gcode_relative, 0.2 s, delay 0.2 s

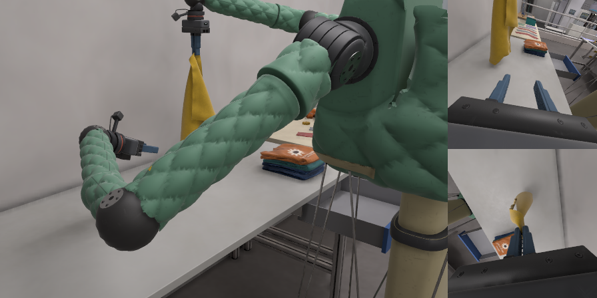R 812 -107 1327, 0 0 -100, 100 -7 0, 4. L 680 262 1052, 1 -94 -34, -100 -1 0, 50. Base. Camera -353 1113 1473, 61 -73 -31, -77 -64 0

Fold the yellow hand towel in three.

T1 G91 G1 X-23.6 Y3.1 Z5.7 A-0.1 B-0.4 C0.9 S4.0
T2 G91 G1 X0.4 Y-0.1 Z-0.3
